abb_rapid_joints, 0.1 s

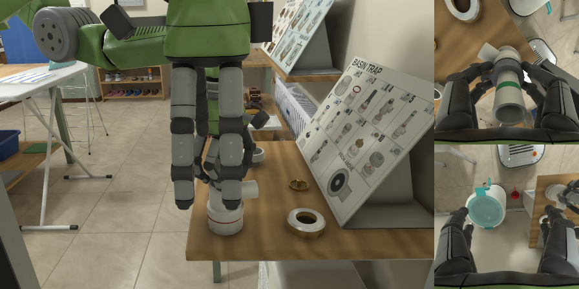R joints -2 -50 85 83 106 164 26, 364 -187 265, 0 0 -100, 14 99 0, 126, tips 18 -74 147, 18 74 147, -18 74 147, -18 -74 147. L joints -26 -28 61 64 140 120 -152, 394 38 113, 0 -2 -100, -75 -67 1, 45, tips 20 31 145, 18 -31 145, -18 -29 144, -18 29 145. Torso joints 845. Base. Camera 348 -464 394, 6 91 -40, 100 -8 -3
T_ROB_R: MoveAbsJ [-2.3,-50.1,84.8,83.3,106.0,163.5,26.2], vmax, fine, tool0;
T_ROB_R: g_MoveTo 126.1;
T_ROB_R: Set_thumb [18.4,-73.8,146.7];
T_ROB_R: Set_index [18.4,73.7,146.7];
T_ROB_R: Set_middle [-18.4,73.7,146.7];
T_ROB_R: Set_ring [-18.4,-73.6,146.7];
T_ROB_L: MoveAbsJ [-26.4,-28.2,61.4,64.0,140.2,119.6,-152.3], vmax, fine, tool0;
T_ROB_L: g_MoveTo 45.4;
T_ROB_L: Set_thumb [20.1,30.9,145.0];
T_ROB_L: Set_index [18.4,-30.5,145.3];
T_ROB_L: Set_middle [-18.4,-28.5,144.4];
T_ROB_L: Set_ring [-18.4,29.1,144.9];
Set_torso [845.4];
Set_base [0.0,0.0,0.0];

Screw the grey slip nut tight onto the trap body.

T_ROB_R: MoveAbsJ [-2.2,-50.0,84.6,83.4,106.1,163.5,26.2], vmax, fine, tool0;
T_ROB_L: MoveAbsJ [-26.5,-28.2,61.4,64.0,140.2,119.5,-152.3], vmax, fine, tool0;
T_ROB_L: g_MoveTo 50.6;
T_ROB_L: Set_thumb [19.0,33.2,146.1];
T_ROB_L: Set_index [18.4,-33.6,146.3];
T_ROB_L: Set_middle [-18.4,-33.1,146.6];
T_ROB_L: Set_ring [-18.4,32.3,146.1];
Set_base [0.1,-0.2,0.0];
